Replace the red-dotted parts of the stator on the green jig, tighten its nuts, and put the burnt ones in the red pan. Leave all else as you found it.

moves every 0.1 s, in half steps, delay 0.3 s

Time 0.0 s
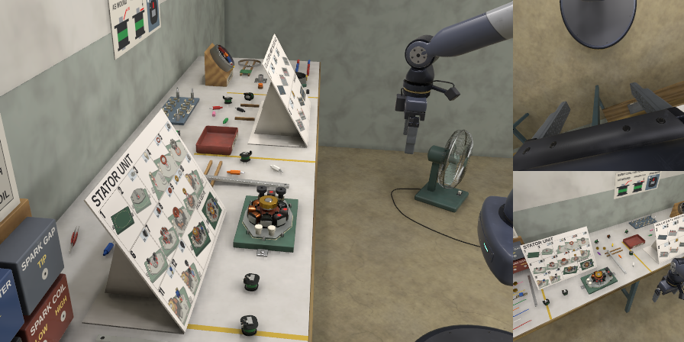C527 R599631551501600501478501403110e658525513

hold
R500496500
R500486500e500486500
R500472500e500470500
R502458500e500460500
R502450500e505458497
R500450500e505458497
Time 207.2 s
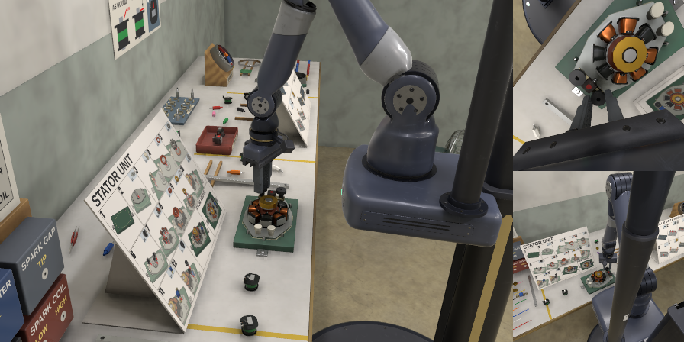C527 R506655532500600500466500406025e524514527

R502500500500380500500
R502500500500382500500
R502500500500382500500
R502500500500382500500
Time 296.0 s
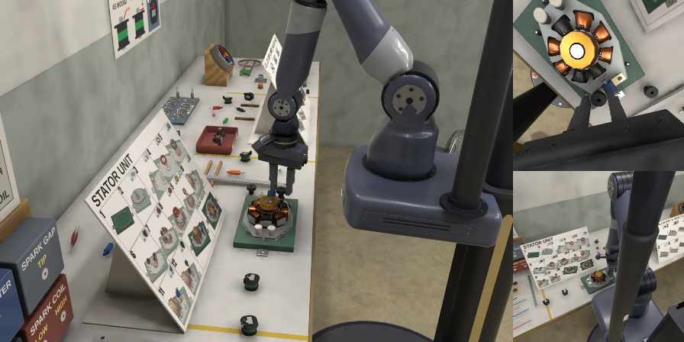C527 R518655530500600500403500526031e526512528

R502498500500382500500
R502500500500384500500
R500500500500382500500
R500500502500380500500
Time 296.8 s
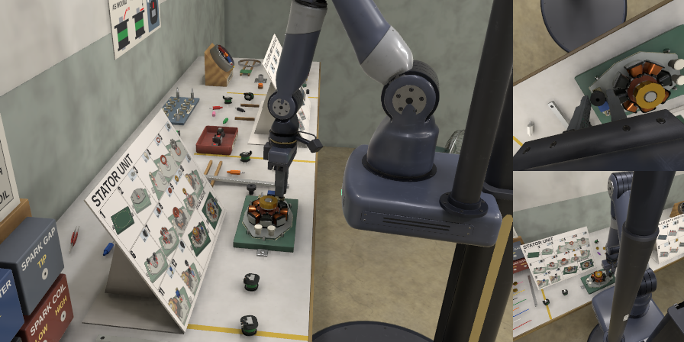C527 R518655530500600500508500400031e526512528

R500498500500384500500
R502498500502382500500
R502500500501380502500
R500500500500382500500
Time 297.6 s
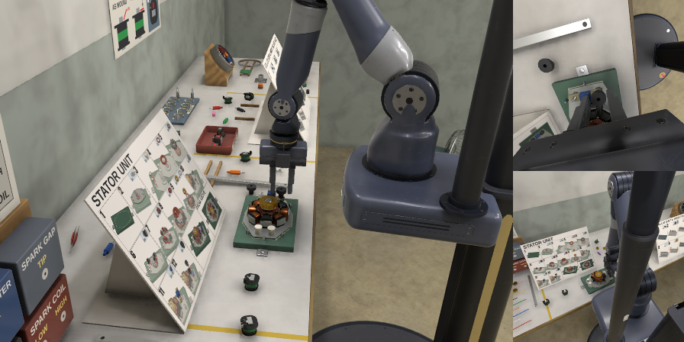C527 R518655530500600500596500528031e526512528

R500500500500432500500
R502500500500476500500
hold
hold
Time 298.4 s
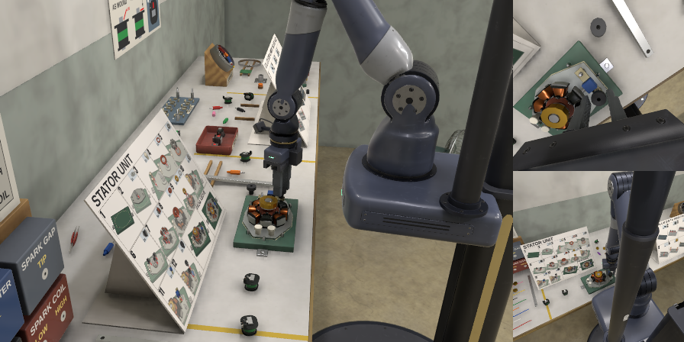C527 R518655530500600500554500584031e526512528

R500500500498618500500
R500500500500616500500
R500500500500616500500
R500500500498618500500
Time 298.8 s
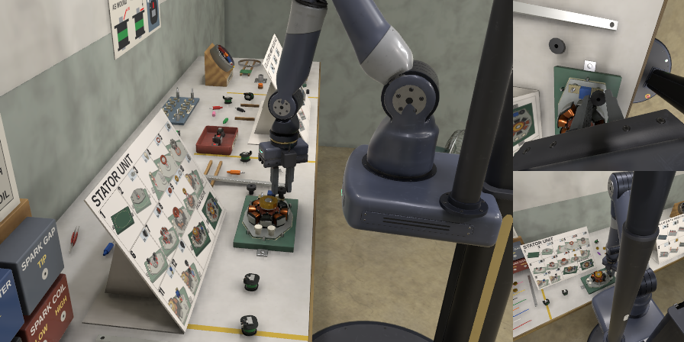C527 R518655530500600500599500511025e526512528

R500500500498618500500
R500500500498618500500
R500500500500616500500
R500500500498620500500
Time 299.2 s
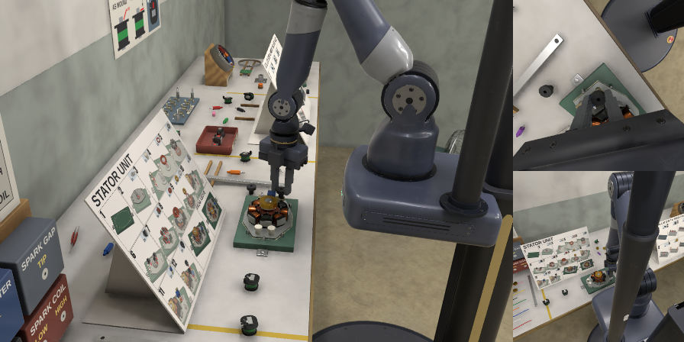C527 R518655530500600500571500430025e526512528

R500500498498618500500
R500500498498616500500
R500500498498616500500
R500500498500620500500
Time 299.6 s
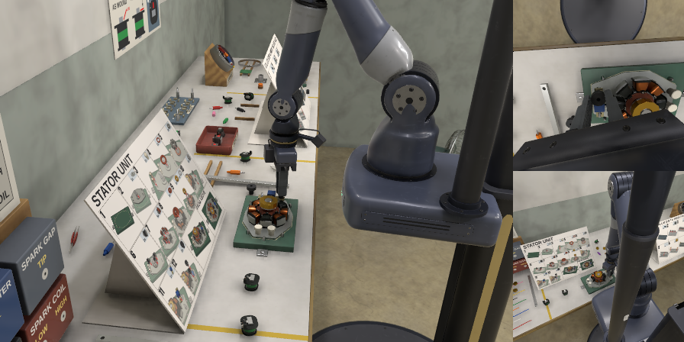C527 R518655530500600500478500402025e526512528

R500500498500620500500
R500500498498618501500
R500500498498616501500
R500500498498618500500
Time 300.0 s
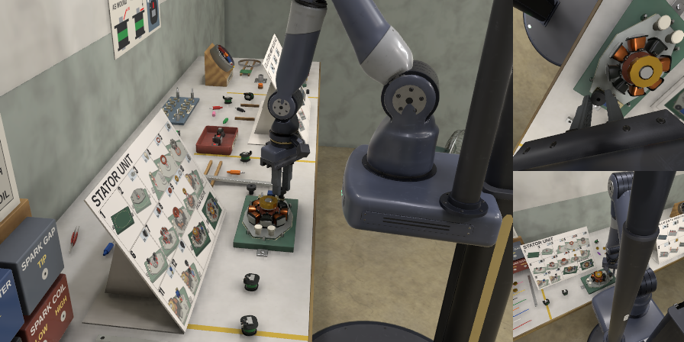C527 R518655530500600500416500446025e526512528

R500500498498620500500
R500500498500618500500
R500500498500618500500
R500500498498618500500
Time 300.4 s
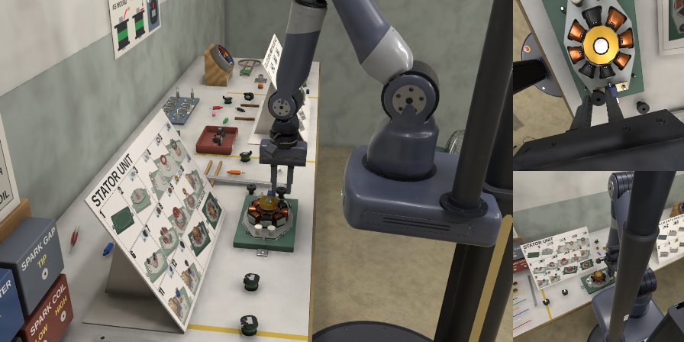C527 R518656530500600500409500542025e526512528

R500500498498616501500
R500500500500600500515
R500500500500520500506
R500500500500432500500
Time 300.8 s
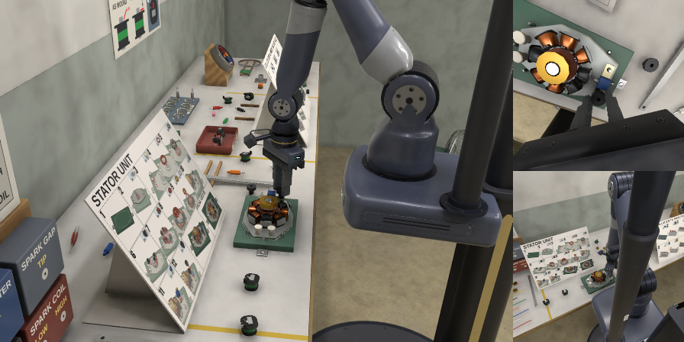C527 R518656530499600500475500597025e526512528

R502498500500390500500
R502498500500382500500
R502500500500382500500
R500500500500380500500
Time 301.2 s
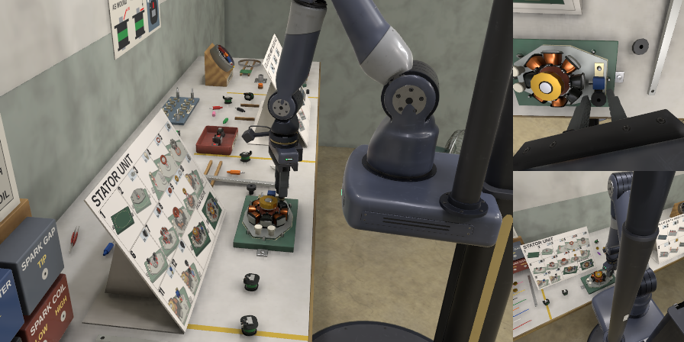C527 R518656530500600500460500592031e526512528

R500500500500380502500
R502498500500380502500
R502498500502382500500
R502500500502382500500
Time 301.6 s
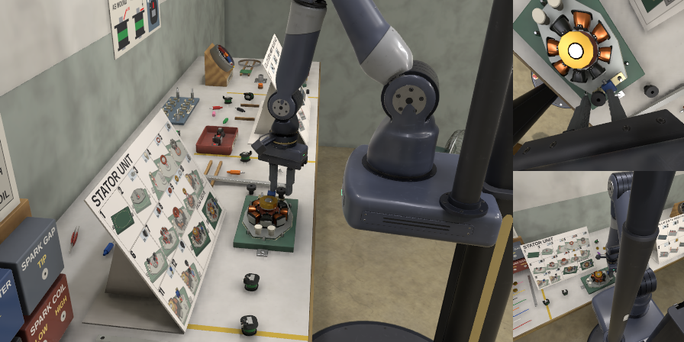C527 R518656530500600500403500526031e526512528

R502500500500384500500
R500500500500384500500
R500500500500384500500
R502500500502380500500
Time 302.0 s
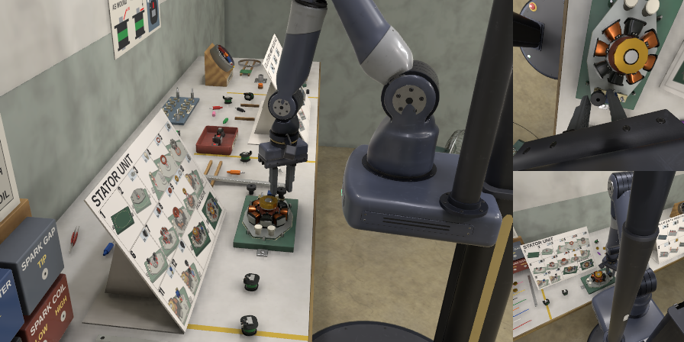C527 R518656530499600500420500440031e526512528

R502498500502382500500
R500498500500384500500
R500500500500382500500
R502500500500382500500
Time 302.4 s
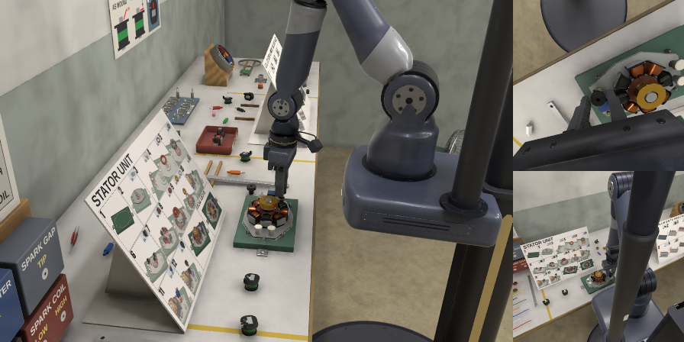C527 R518656530499600500496500400031e526512528

R502500500502382500500
R502498500502382500500
R502500500500380500500
R502500500500380500500
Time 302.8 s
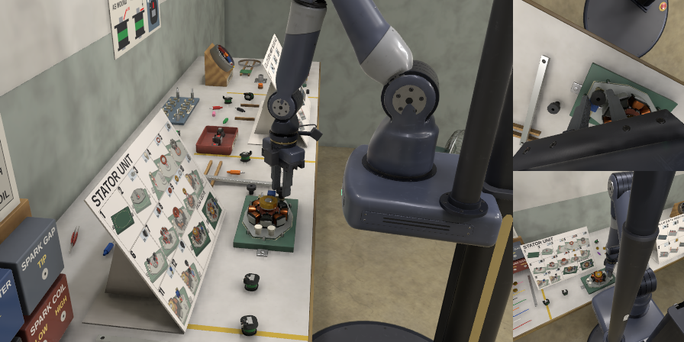C527 R518656530500600500582500442031e526512528

R500500500500380500500
R500498500500380502500
R502498500500380502500
R502500500502396500485
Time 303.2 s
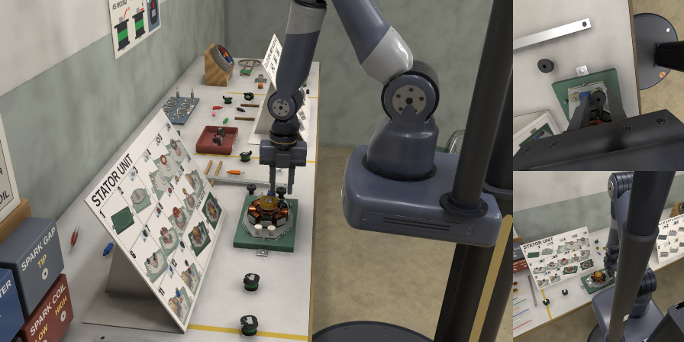C527 R518656530500600500599500517031e526512528

R500500500502474500500
R500500500500552500500
R500498500498592500500
R500498500498598501500
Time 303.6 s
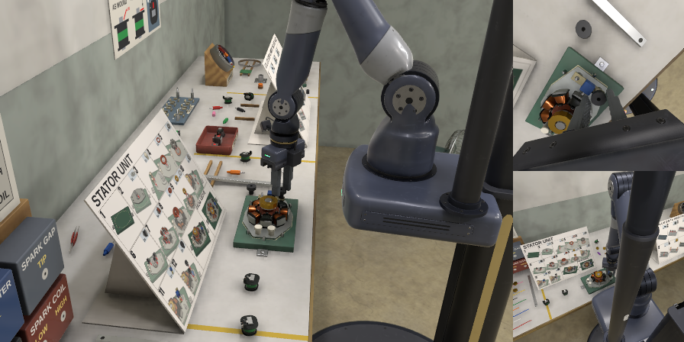C527 R518656530500600500563500578025e526512528

R500498500500598500500
R500500500500598500500
R500500500500600500500
R502498500498598500500
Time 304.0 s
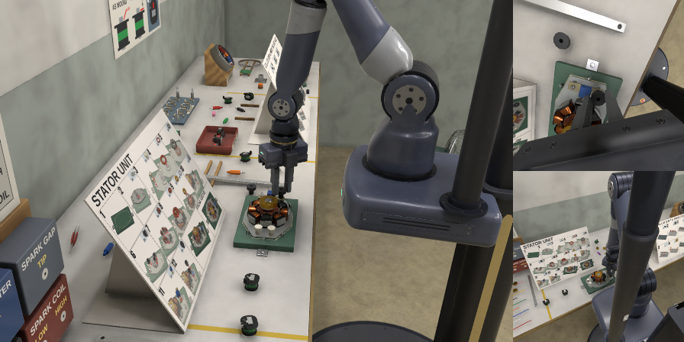C527 R518656530500600500596500527024e526512528

R502498500498598500500
R502500500500592500500
R502498500500558500500
hold
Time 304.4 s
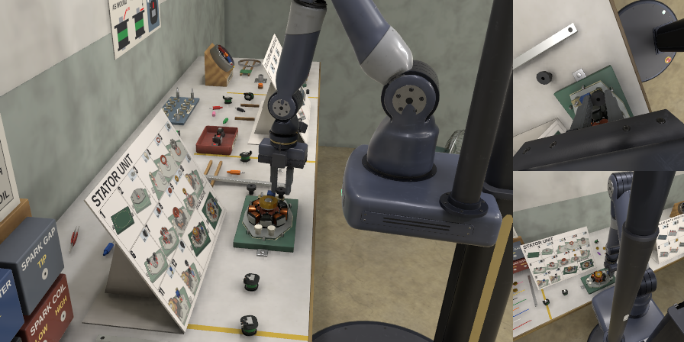C527 R518656530500600500584500446024e526512528

hold
hold
hold
hold
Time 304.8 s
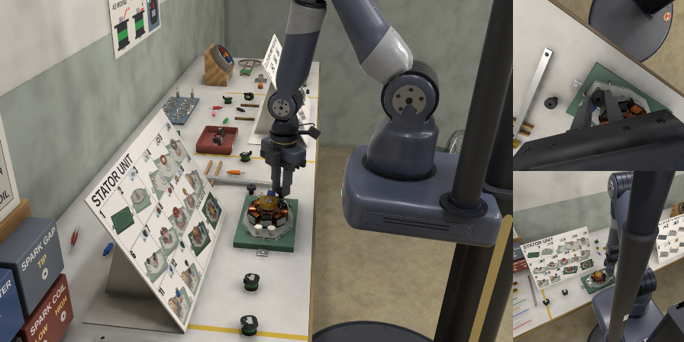C527 R518656530500600500568500427024e526512528

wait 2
R504498501500522500500
R504498501500542500500
R502498500498550500500
R502498499498548500500
R502498499500548500500
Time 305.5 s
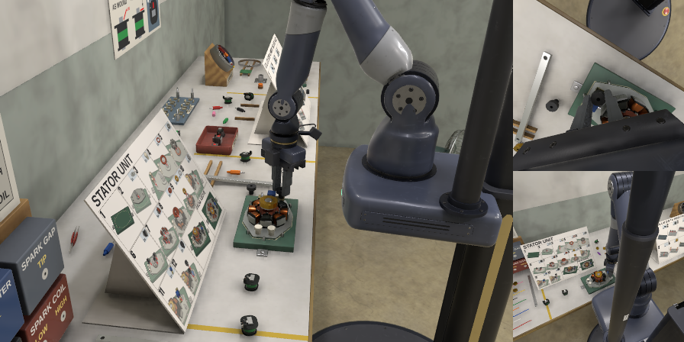C527 R518656530499600500556500417024e526512528

R502498499498550500500
R502498500498550500500
R502498500498550500500
R502498499498550500500
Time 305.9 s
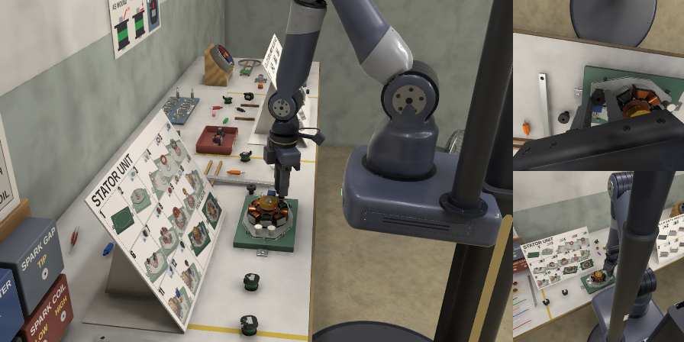C527 R518656530499600500522500402024e526512528

R502498499498550500500
R502498499498550500500
R502498499498550500500
R502498499498550500500
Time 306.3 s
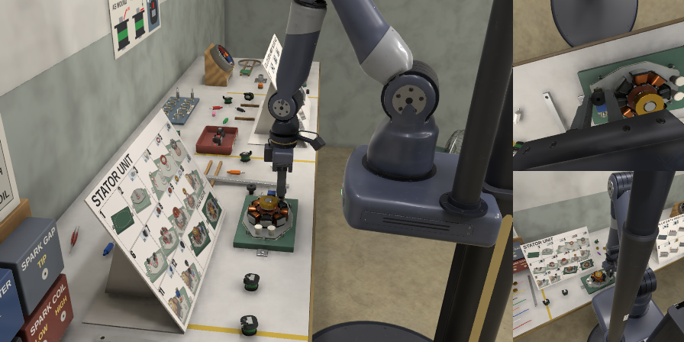C527 R518656530499600500480500402024e526512528

R502498499498548500500
R502498499498538500500
R502498499498524500500
R502498499498518500500
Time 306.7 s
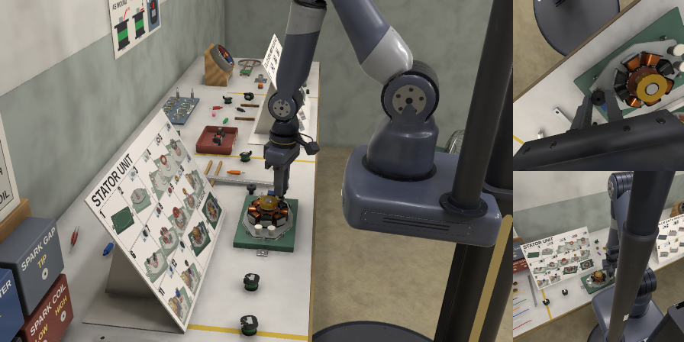C527 R518656530500600500447500415024e526512528

R502498499498518500500
R502500500500498500500
hold
hold
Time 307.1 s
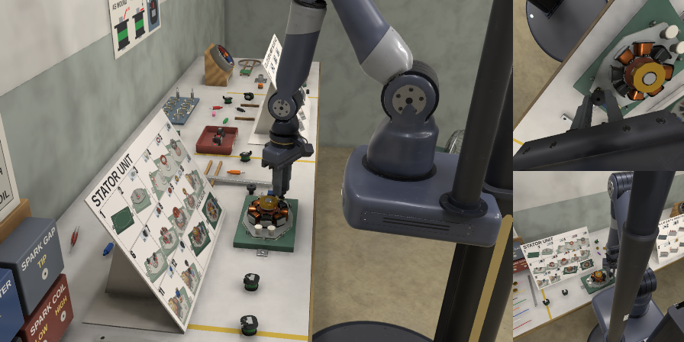C527 R518656530500600500437500422024e526512528

hold
hold
R502500499500522500500
R502500499500542500500
R503500497500532500500
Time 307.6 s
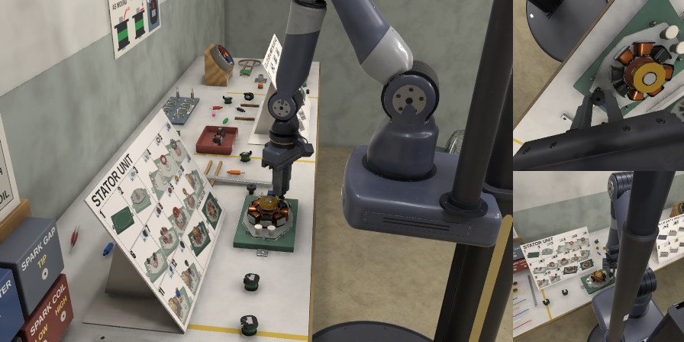C527 R518656530500600500440500420024e526513528

R503500497500514500515
R502500499498506500511
hold
hold
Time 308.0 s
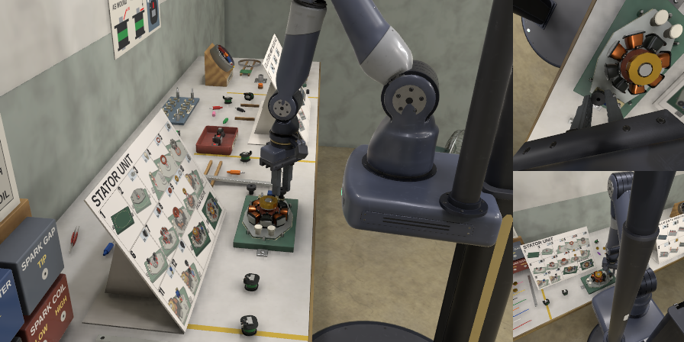C527 R518656530500600501426500433024e526512528

hold
hold
R500498500500500500500
hold
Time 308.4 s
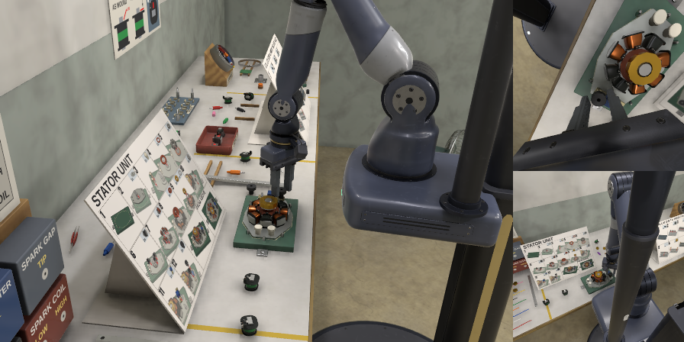C527 R518656530500600500425500434035e526513528

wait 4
R500500500
hold
hold
R502500500
hold
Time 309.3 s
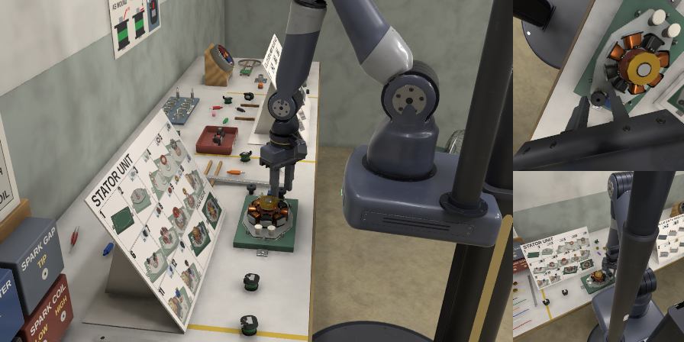C527 R518656530500600500425500434035e526513528

R502496500500498500500
R500480500500492500500
R497462503500480500500
R485458517500450500500
R471462534500422500505
R457476549500410500500
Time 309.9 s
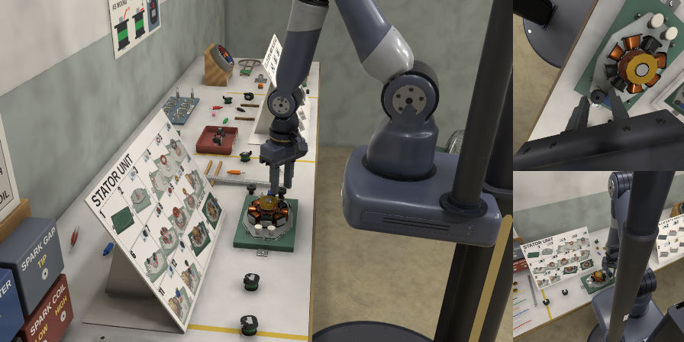C527 R517650530500600500434500425035e530509527

R446490561500404500500
R446506561500402500497
R451520554500402500500
R466536539502406500500
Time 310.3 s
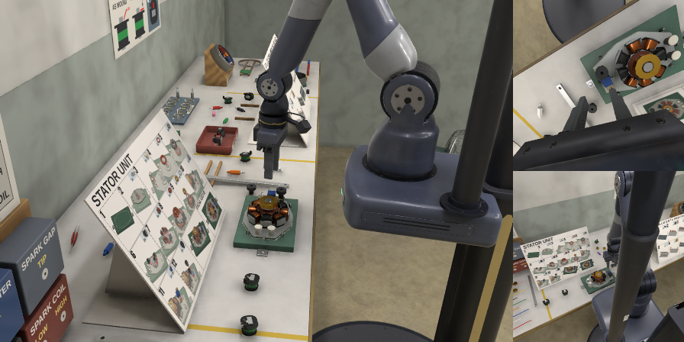C527 R509646540500600500488500401040e534507530

R477548525501412502500
R488546514501430502500
R497538505502452500500
R500520502500474500500
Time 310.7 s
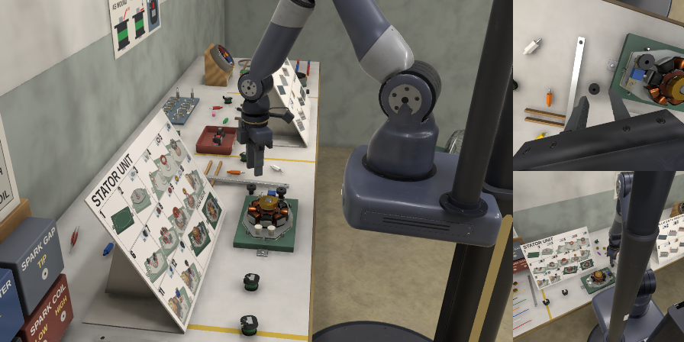C527 R500654549500600500556500417037e526515537

R502506500
hold
hold
hold
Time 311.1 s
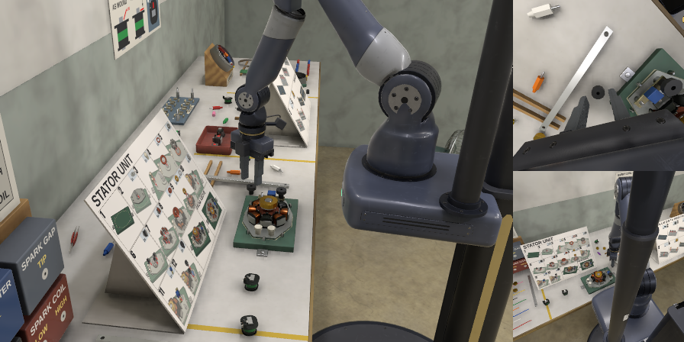C527 R500659550500600500574500432037e522519539

R502512500
R501524502
R500524502
R500518500
R502512500
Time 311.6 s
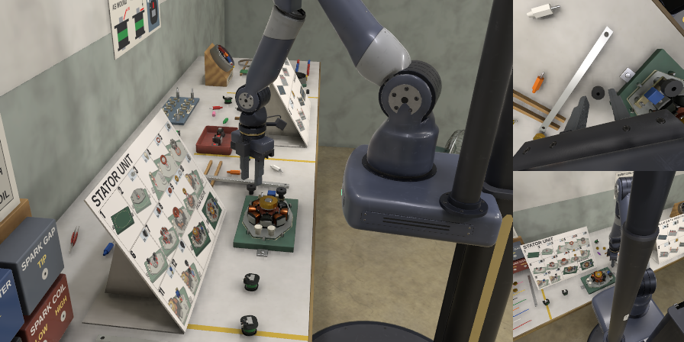C527 R500661550500600500573500432037e521521540

hold
hold
R500498498502500500482
hold
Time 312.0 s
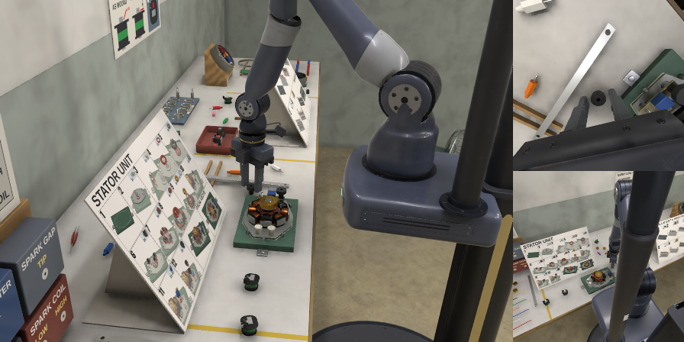C527 R500665550500600500573500432037e519524541

hold
hold
hold
hold
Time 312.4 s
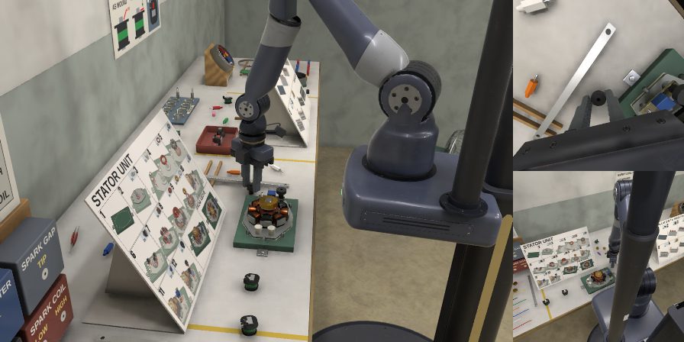C527 R500665550500600501573500432025e519524541

R502474500500482500500
R502446500500458500500
R503426497500432500500
R507420489500410500500
R510428478500398500500
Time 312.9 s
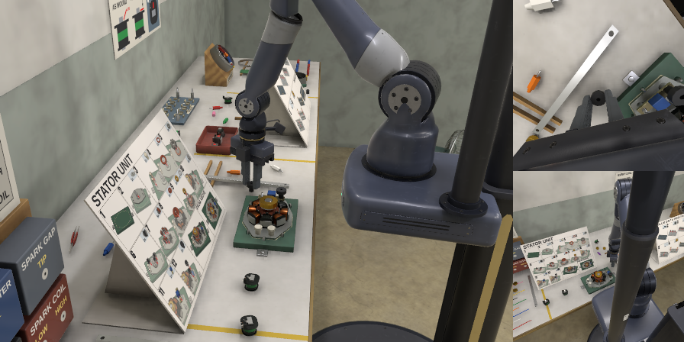C527 R499659550500600501583500444025e522519539

R516444463500394500500
R523470442500394500500
R526494428500394500500
R524520438500398500500
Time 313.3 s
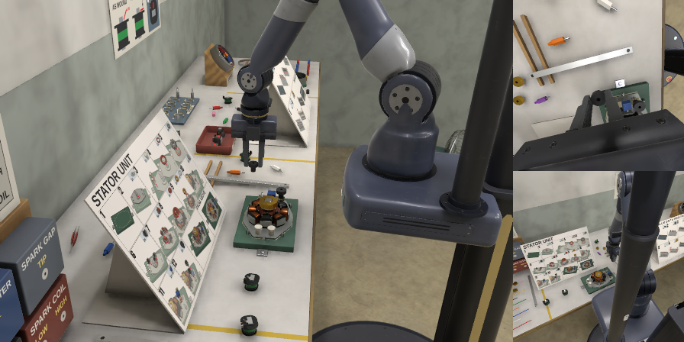C527 R501644545500600501599500514025e534508531

R517538457500408500500
R510542478500436500500
R504536493500464500500
R502520500498486500500
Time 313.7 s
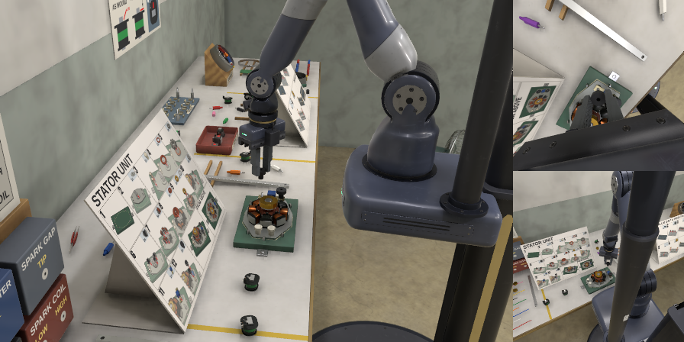C527 R506647532500600501562500579025e532507525

hold
hold
hold
R500502500
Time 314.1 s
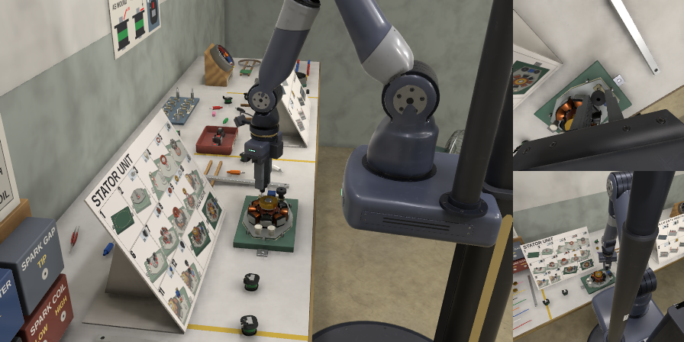C527 R507652531500600500548500588025e527511526

R500506502
R501510502
R501512502
R502510500
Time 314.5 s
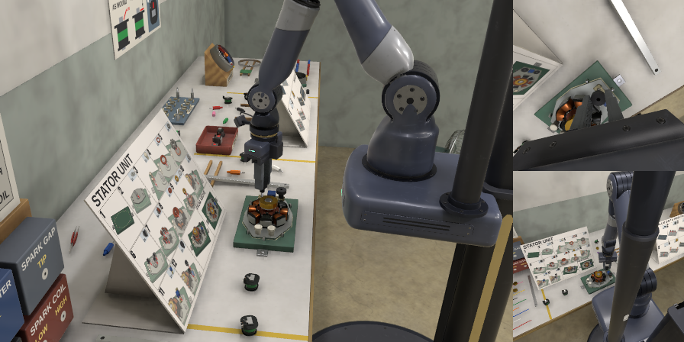C527 R506653531500600500548500588025e526512526

R500510500
R502510500
R502498500
hold
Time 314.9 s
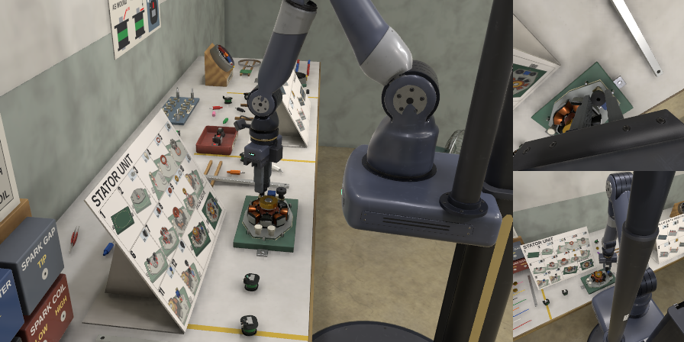C527 R506655532500600500548500588025e524513527

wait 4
R500498500500500500506
hold
R500498500500526500500
R500498500500574500500
R500498500500606500500
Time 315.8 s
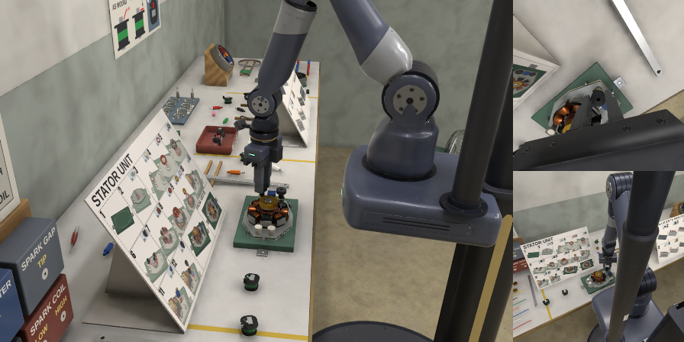C527 R506655532500600500548500588025e524513527

R500498500500616500500
R500498500500616500500
R500498500500618500500
R500498500500618500500
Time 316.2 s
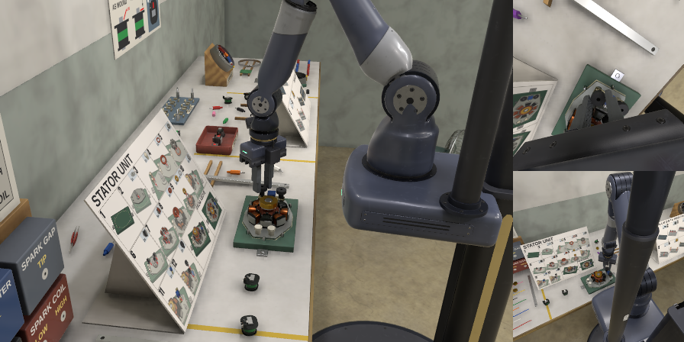C527 R506655532500600500589500547025e524513527

R502498500500620500500
R502498500498616501500
R502498500498618501500
R502498500500620500500
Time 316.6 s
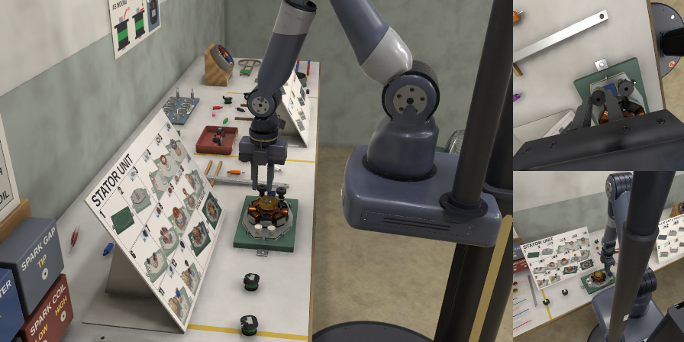C527 R506655532500600501591500460025e524513527

R502498500500618498500
R502498500498620500500
R502498500498618500500
R502498499500616500500
